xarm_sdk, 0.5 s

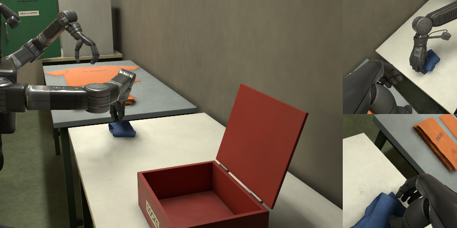R 531 30 36, 2 -14 -99, -14 98 -14, 37, tips 15 21 124, 21 73 125, 4 73 126, -13 73 122, -28 75 109. L 439 211 289, -18 -16 -97, -87 48 8, 52, tips 15 -13 124, 21 -80 125, 4 -81 125, -13 -80 122, -28 -83 109. Base. Camera 53 -1692 620, 38 87 -30, 92 -40 -1
right.set_servo_cartesian([531.2, 30.1, 36.3, -172.1, -0.1, -171.9])
right.set_gripper_position(328)
right.move_thumb(15.0, 20.6, 124.2)
right.move_index(21.1, 72.6, 124.9)
right.move_middle(3.9, 72.7, 125.5)
right.move_ring(-12.7, 73.0, 121.8)
right.move_little(-27.9, 75.1, 109.0)
left.set_servo_cartesian([439.5, 211.0, 288.9, 175.2, -12.7, -117.7])
left.set_gripper_position(464)
left.move_thumb(14.9, -13.0, 124.2)
left.move_index(21.2, -80.3, 125.4)
left.move_middle(4.0, -80.5, 125.2)
left.move_ring(-13.0, -80.3, 121.9)
left.move_little(-27.5, -83.1, 109.1)
base.move(0.0, 0.0, 0.0)

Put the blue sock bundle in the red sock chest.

right.set_servo_cartesian([527.4, 52.4, 60.8, -181.4, 0.1, -172.6])
right.set_gripper_position(523)
right.move_thumb(14.9, 8.1, 124.2)
right.move_index(21.1, 85.2, 125.1)
right.move_middle(3.9, 85.4, 125.6)
right.move_ring(-12.7, 85.7, 121.8)
right.move_little(-26.9, 85.8, 110.1)
left.set_servo_cartesian([439.4, 210.8, 289.0, 175.1, -12.7, -117.7])
left.set_gripper_position(463)
left.move_thumb(15.0, -13.1, 124.2)
left.move_index(21.2, -80.5, 125.4)
left.move_ring(-13.0, -80.5, 121.9)
left.move_little(-27.7, -82.5, 109.1)
base.move(0.1, -0.2, 0.0)
